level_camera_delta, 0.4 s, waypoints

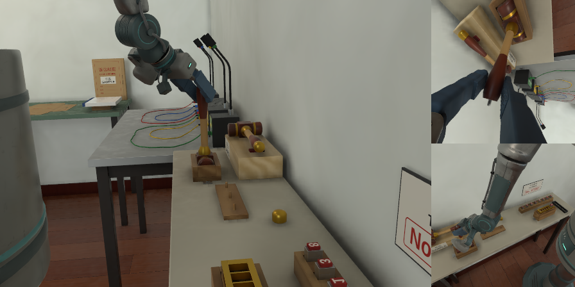R -48 123 1011, 48 66 58, -79 2 62, 31. Base. Camera 1155, -1 24 97, 100 3 0

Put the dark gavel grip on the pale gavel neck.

R497499497500500500511 B500500500
